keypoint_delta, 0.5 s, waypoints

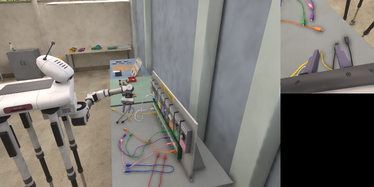R -161 778 1316, -18 75 -64, -96 0 26, 41. Base. Camera 879, -2 42 91, 100 4 0

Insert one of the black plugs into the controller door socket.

R508525477429504511453504556 B500500500
